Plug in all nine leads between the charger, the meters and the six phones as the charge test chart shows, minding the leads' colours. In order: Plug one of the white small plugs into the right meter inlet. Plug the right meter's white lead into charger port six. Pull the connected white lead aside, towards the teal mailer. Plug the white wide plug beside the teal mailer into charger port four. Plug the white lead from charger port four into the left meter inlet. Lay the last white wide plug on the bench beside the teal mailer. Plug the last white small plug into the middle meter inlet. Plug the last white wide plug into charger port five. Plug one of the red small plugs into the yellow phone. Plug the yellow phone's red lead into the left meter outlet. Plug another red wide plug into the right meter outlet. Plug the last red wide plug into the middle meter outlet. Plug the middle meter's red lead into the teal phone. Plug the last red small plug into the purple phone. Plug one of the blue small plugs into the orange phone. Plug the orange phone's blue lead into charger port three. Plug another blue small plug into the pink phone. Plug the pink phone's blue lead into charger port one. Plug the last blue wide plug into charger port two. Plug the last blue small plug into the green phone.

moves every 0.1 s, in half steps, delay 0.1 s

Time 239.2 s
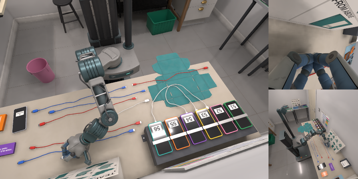C560 R420699268431564466428446543000t500492658i509500658m500508658r490500658e458621345

hold
hold
R500500500
hold
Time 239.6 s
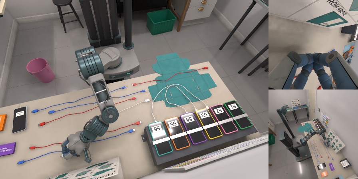C560 R420698269431565466428446543000t500492658i509500658m500508658r490500658e458620345

R502498501500496500500
R504494502500488500500
R504488502500480500500
R505484503500474500500
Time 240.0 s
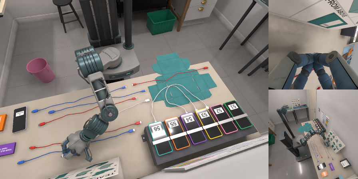C560 R421696269434564461425446537000t500492658i509500658m500508658r490500658e456618349

R507484504500470500500
R507484504500468500500
R507484504500470500500
R507484504500470500500
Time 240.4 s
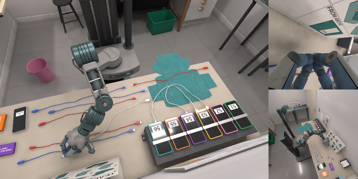C560 R423693269444564448419445520000t500492658i509500658m500508658r490500658e450612357

R508484502500468500500
R507484504501468498500
R507484504501470498500
R507484504498470499500
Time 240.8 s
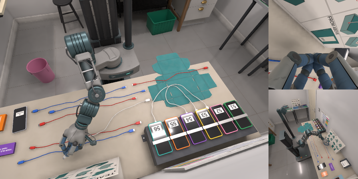C560 R425690270457564437416445502000t500492658i509500658m500508658r490500658e444607366

R510484503498470499500
R512484504501470498500
R512486504501468498500
R510486503500468500500
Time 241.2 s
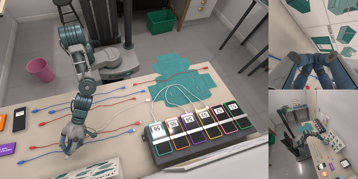C560 R428687270472564428418446483000t500492658i509500658m500508658r490500658e437603373

R511486505500470500500
R513486505501470498500
R515486505501468498500
R517488506500468500500
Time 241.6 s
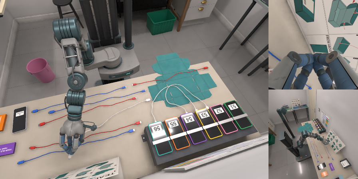C560 R431684271489564424423446465000t500492658i509500658m500508658r490500658e431601379

R521488506500468500500
R525488508500468500500
R529488510501470498500
R532492512501470498500
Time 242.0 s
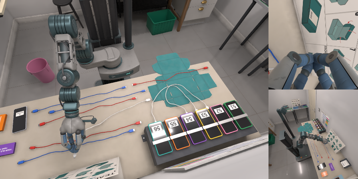C560 R436681273506564423433446449000t500492658i509500658m500508658r490500658e427600383

R538492514500468500500
R541492516500468500500
R545492518500470500500
R547494517501470498500
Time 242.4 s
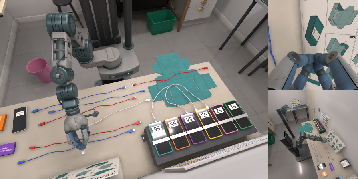C560 R445679276522564427446445436000t500492658i509500658m500508658r490500658e425600385

R552496522501468498500
R557494524500468500500e496506504
R566494529500470500500
R575492533500470500500
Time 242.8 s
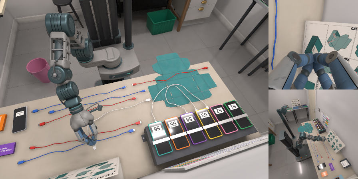C560 R458678282538564433462445426000t500492658i509500658m500508658r490500658e425600386

R581496539501472498500
R584496542501476498500
R585496545500484500500
R587500546500492500500
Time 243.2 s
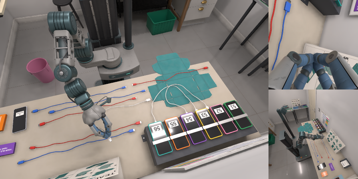C560 R475677290549564441475446420000t500492658i509500658m500508658r490500658e428599388

R587502550500496500500
R584504551
R581506552
R582510555
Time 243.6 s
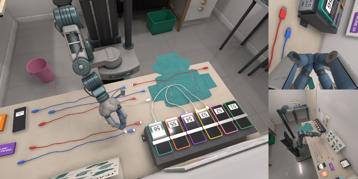C560 R493678301550564441476445420000t500492658i509500658m500508658r490500658e433597392

R582512555
R582514555e529502508
R581516552e533506506
R581518552
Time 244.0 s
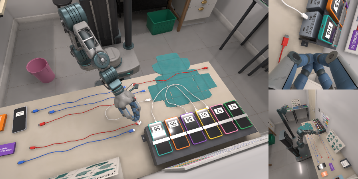C560 R510681312550564441476445420000t500492658i509500658m500508658r490500658e439597394

R583520549
R584524547
R586524543500502500500
R588528538500506500500e579510473
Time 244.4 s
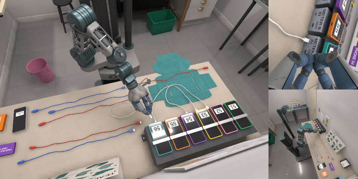C560 R528686322549564441475446420000t500492658i509500658m500508658r490500658e450599391

R586532530500514500500e596512470
R581536521500524500500e612520478
R572534516500530500500e615528491
R563532514500530500500
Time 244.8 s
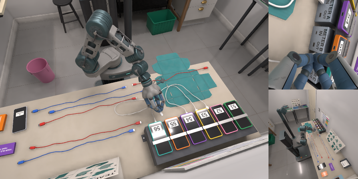C560 R545693327541565435464446424000t500492658i509500658m500508658r490500658e471602387

R555532507499530502500
R551530506497532501500
R546528506498528499500
R535524506500522500500
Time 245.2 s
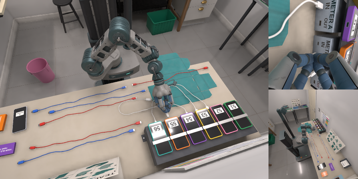C560 R555699328526564428449446433000t500492658i509500658m500508658r490500658e491611388

R521514504500514500500
R511506501
R503500499498502499500
R498500499
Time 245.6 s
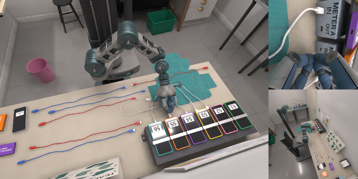C560 R558701329521564426444446437000t500492658i509500658m500508658r490500658e496614389

hold
hold
R504502493
R511504488
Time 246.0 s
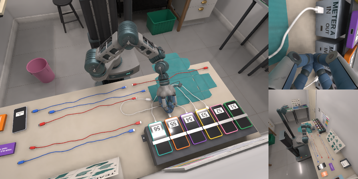C560 R558701328521564426444446437000t500492658i509500658m500508658r490500658e497615388

R513506487
R511504488
R505502489
R505502491
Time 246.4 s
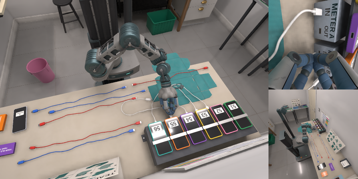C560 R560702325521564426444446437000t500492658i509500658m500508658r490500658e499616387

R504500493
R502500492
R502498492
R501500494
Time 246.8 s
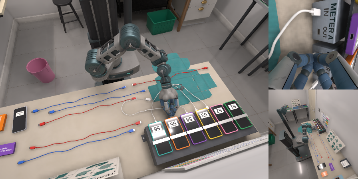C560 R561702324521564426444446437000t500492658i509500658m500508658r490500658e499616386

R501500494
R502500492
R503498490
R502500487
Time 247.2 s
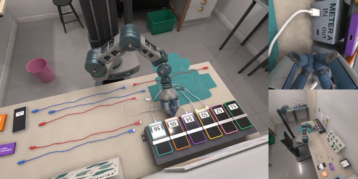C560 R561702323521564426445446437000t500492658i509500658m500508658r490500658e499616385

hold
R501500489
hold
hold
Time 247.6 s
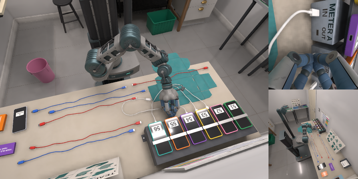C560 R561702323521565426445446437000t500492658i509500658m500508658r490500658e499616385

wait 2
R502500487
R501500485
R501500485
R502500483
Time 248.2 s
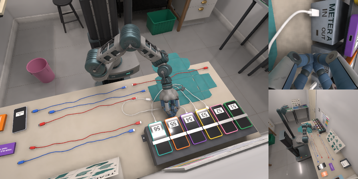C560 R561702323521565427445446437000t500492658i509500658m500508658r490500658e499616385

R502500483
R502500483
hold
hold
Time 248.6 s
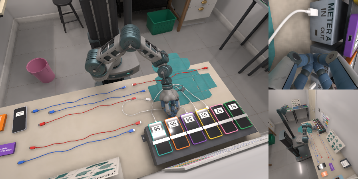C560 R562702322521565427445446437000t500492658i509500658m500508658r490500658e499616385

R502500492
R500500496t500530478i459500465m500460465r541500465
R501502498t500521485i469500476m500470476r531500476
R500502500t500503495i491500492m500492492r510500492
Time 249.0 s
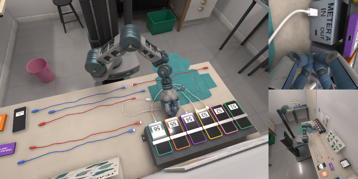C560 R562702322521564426444446437000t500492658i510500658m500508658r490500658e499616385

R500500500500500500500t500490499i508500499m500509499r493500499
Rt500489500i509500500m500510500r491500500
R499494506m500509501
R496488512t500496501
